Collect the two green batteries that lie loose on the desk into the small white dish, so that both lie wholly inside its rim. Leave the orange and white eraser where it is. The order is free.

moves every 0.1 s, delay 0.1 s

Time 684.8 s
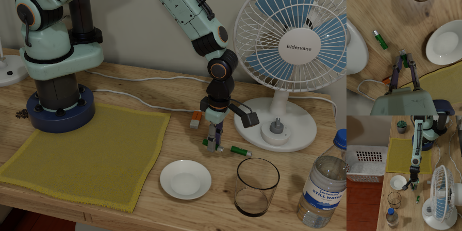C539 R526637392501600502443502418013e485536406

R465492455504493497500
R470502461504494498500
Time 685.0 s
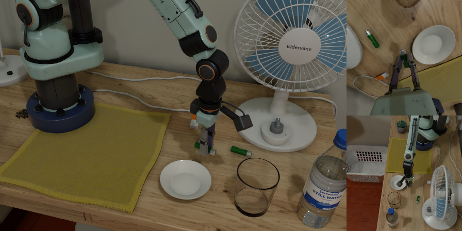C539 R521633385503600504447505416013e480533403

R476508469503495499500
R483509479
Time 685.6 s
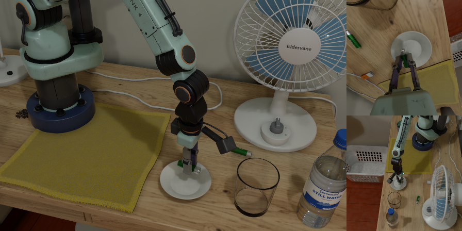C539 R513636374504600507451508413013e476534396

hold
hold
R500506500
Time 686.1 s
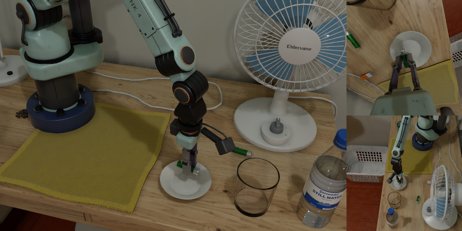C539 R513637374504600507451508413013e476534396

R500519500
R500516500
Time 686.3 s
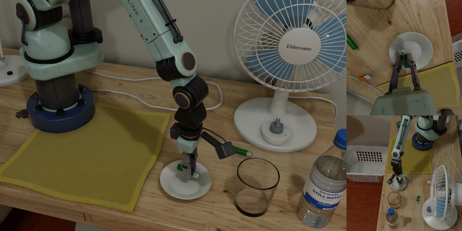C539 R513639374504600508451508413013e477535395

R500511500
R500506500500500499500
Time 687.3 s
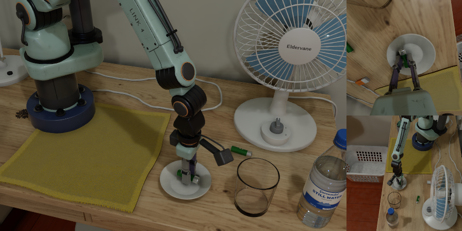C539 R513643374505600507451509413014e478538394

hold
R500499500
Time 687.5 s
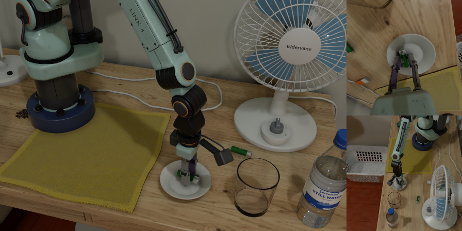C539 R513643374505600507451509413019e478538394

R501492500
R503483502500500500515
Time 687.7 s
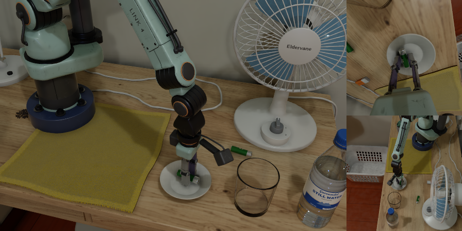C539 R513643374505600507451509413019e478538394

R512475508500499500500
R524471516500498500500
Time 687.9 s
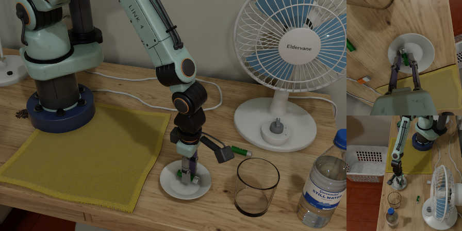C539 R513640374505600508451509413020e477537394

R537473524500497500500
R546478530500497500500
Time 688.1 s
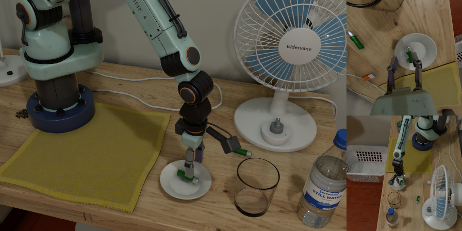C539 R517636377505600508452509413034e477535396

R551487534500496500500
R553495536501496500500
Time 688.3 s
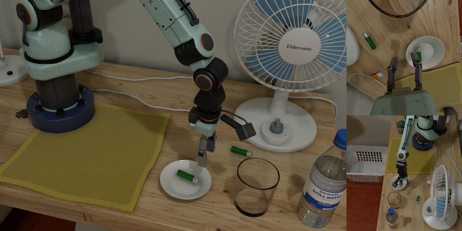C539 R524633381504600508454509412034e478534399

R550504534501496500500
R546510531
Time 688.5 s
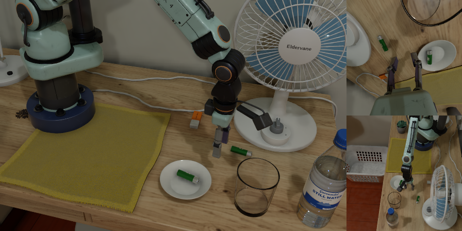C539 R532632387504600508456509411034e482536402

R536512524500498500500
R527512518
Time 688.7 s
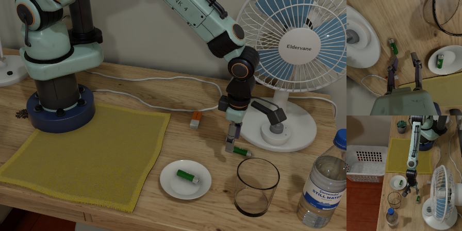C539 R539633391504600508457509410034e486540404

R517508512
R510506507
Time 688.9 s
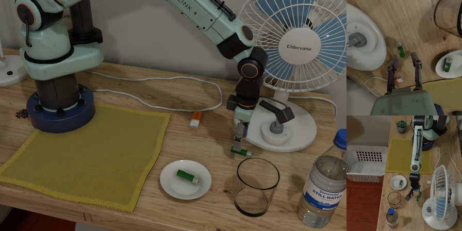C539 R543635394504600508458509410034e489543405

R505503503
hold
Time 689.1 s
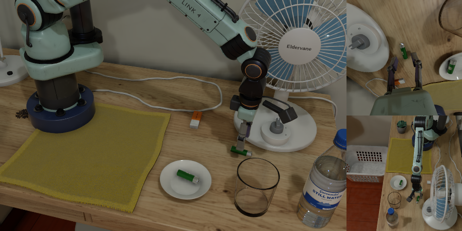C539 R544636395504600508458509410034e490545406

hold
hold
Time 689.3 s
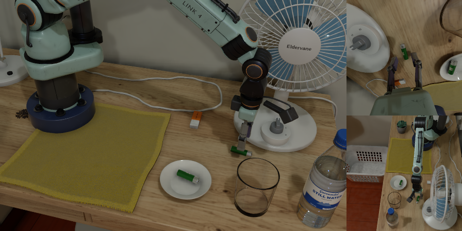C539 R544636395504600508458509410034e491545406

R500507501
R501515501
R501522502
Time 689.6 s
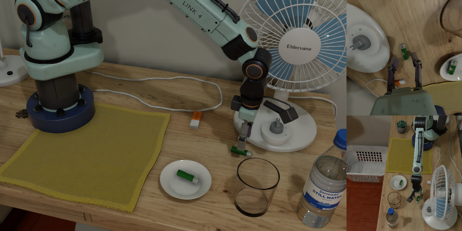C539 R545636395504600508458509410034e491546406

R501524502
R501520502
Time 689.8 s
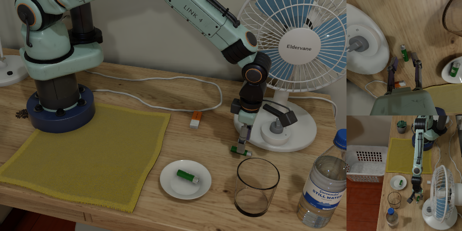C539 R545640395504600508458509410034e492547406

R501515501
hold
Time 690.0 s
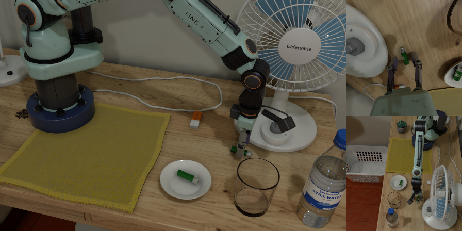C539 R545643396504600508458509410034e493550406

hold
hold
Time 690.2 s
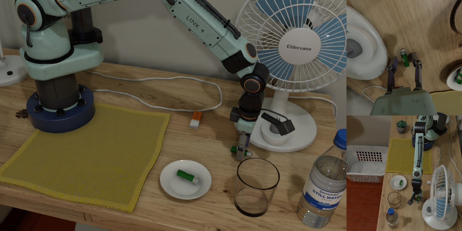C539 R545645396504600508458509410034e493551406

hold
R500500500500499500466
hold
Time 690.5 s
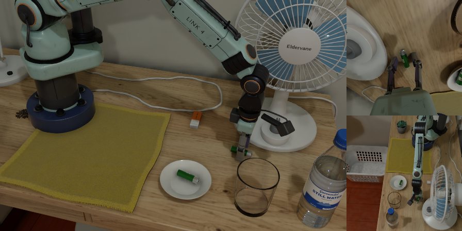C539 R545645396504600508458509410034e493551406

hold
hold
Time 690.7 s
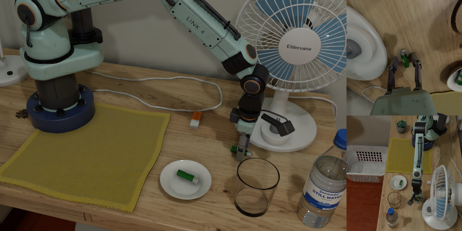C539 R545645396504600508458509409028e493551406

hold
hold
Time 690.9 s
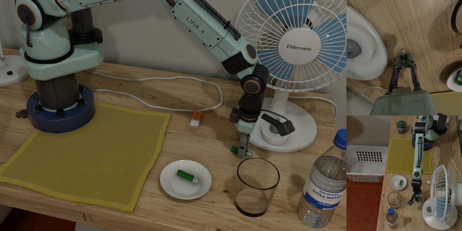C539 R545645396504600508459509409014e493551406

R499499500
R498491499
R495482496500501500500
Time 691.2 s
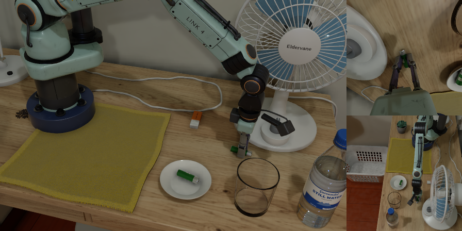C539 R545645396504600508459509409013e493551406

R485473487499501501500
R472470477497502502500
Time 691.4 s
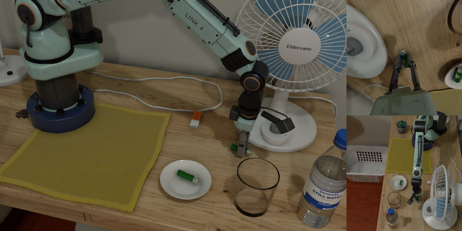C539 R544642395504600508458509410013e492550406

R458472467494503503500
R449476460493504503500
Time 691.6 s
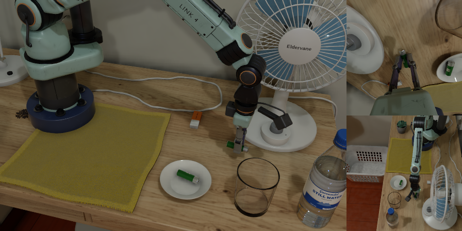C539 R540638392503600507458507410013e490545405

R443483456492504504500
R441490454492504504500
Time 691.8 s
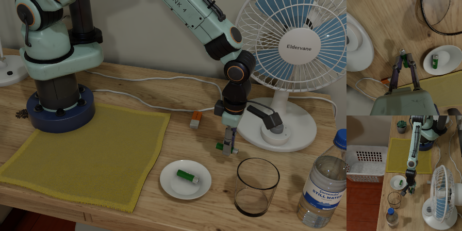C539 R532634386502600503456503410013e486540404

R443499457492503505500
R449505461493503504500
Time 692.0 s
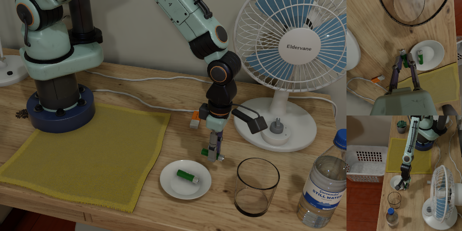C539 R523633379500600499454499411013e482535403

R459509469495503503500
R470510477496502502500
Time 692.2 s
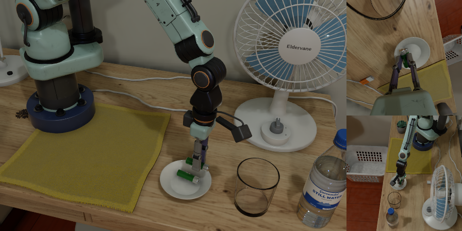C539 R516633373497600495453494412013e480533402

R480508485
hold
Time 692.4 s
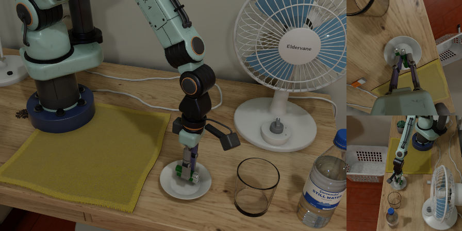C539 R511635369497600493452492413013e479533401

R495503496
hold
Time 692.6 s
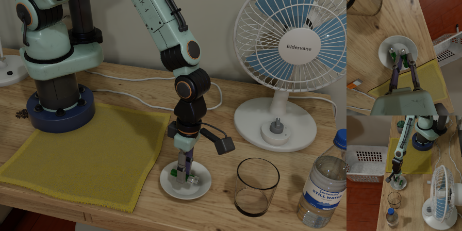C539 R509636368496600492452491413013e478533400

hold
hold
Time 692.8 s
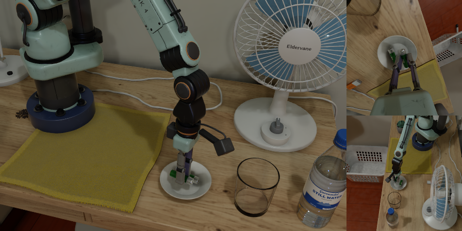C539 R509636368496600492452491413013e478533400

hold
R500505500
R500511500
R500517499
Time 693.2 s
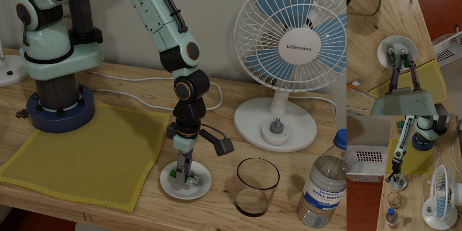C539 R509636368496600492452491413013e478534400

R500518499
R500515499
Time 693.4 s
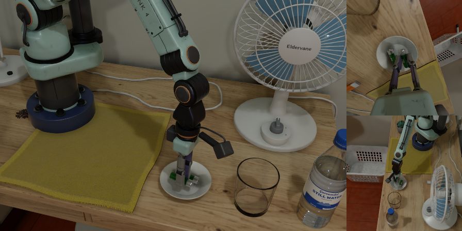C539 R509638368496600492452491413013e479535399

R500511500
hold
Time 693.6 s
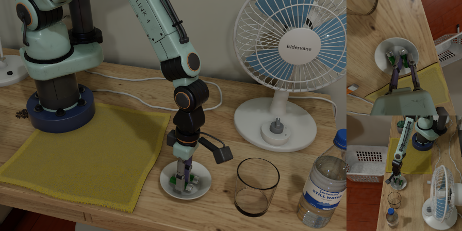C539 R509641368496600492452491413013e480537398

hold
hold
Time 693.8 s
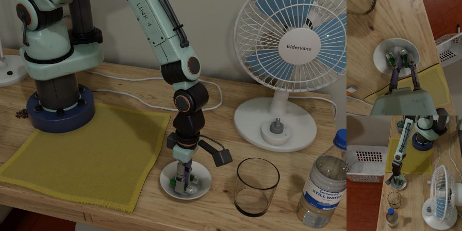C539 R509642368496600492452491413013e481538398

hold
R500500500500500500510
R500500500500500500505
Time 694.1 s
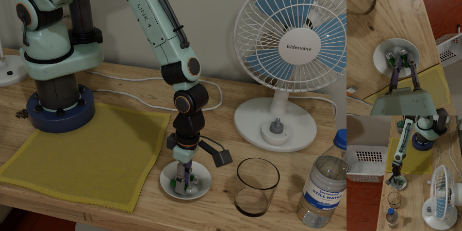C539 R509643368496600492452491413013e481538398

hold
hold
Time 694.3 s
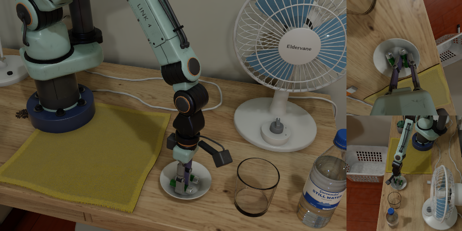C539 R509643368496600492452491413018e481538398

R500499500
R499491500
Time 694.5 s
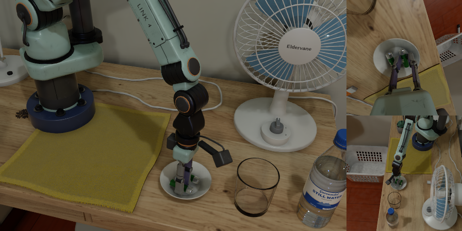C539 R509643368496600492452491413019e481538398

R498481501
R494467504501500500500
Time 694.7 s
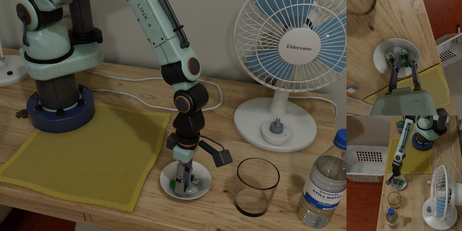C539 R509642368496600492452491413019e481538398

R490456508502500499540
R487450511503500499540
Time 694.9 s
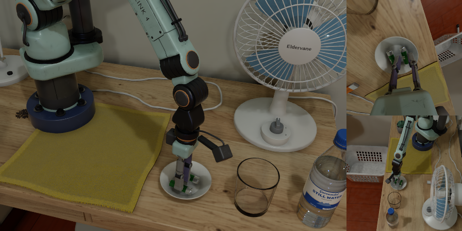C539 R509638368496600492452491413019e479535399

R486451513503500498540
R488460511503500499540
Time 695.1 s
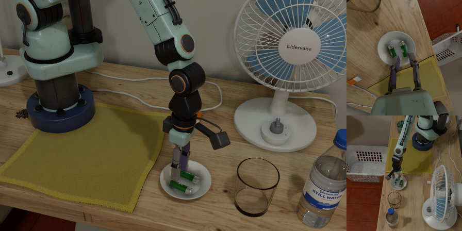C539 R507631369497600494451493413031e475529401

R490471508502500499540
R494483505501500500524
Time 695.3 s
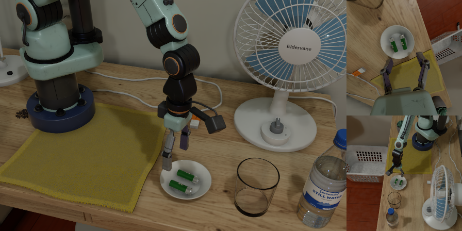C539 R505624371498600495451495413068e471524404

hold
hold
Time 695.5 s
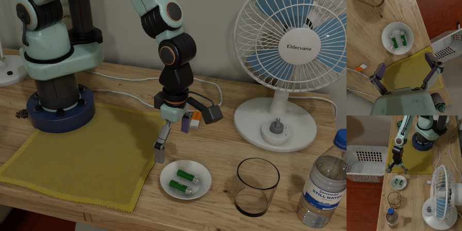C539 R504620372498600496451496413092e468522405

hold
hold
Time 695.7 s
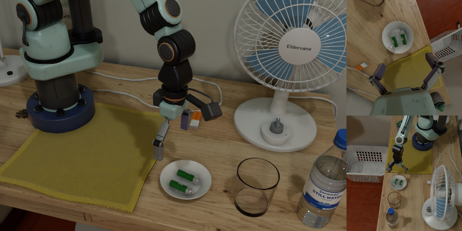C539 R503620373498600496451496413092e468521406

hold
hold
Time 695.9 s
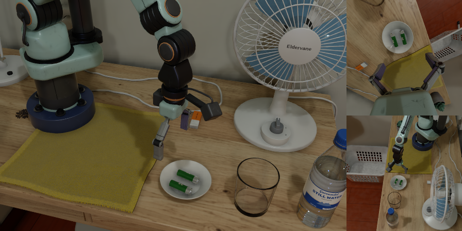C539 R503620373498600496451496413092e468521406

hold
hold
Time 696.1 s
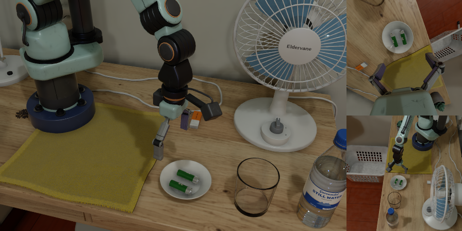C539 R503620373498600496451496413092e468521406

hold
hold
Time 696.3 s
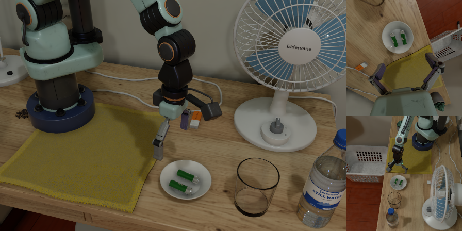C539 R503620373498600496451496413092e468521406

hold
hold
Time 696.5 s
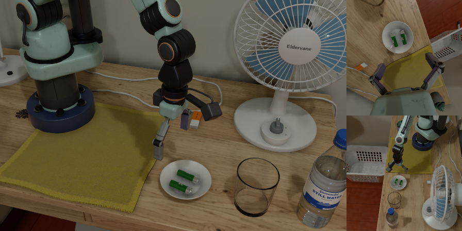C539 R503620373498600496451495413092e468521406

done
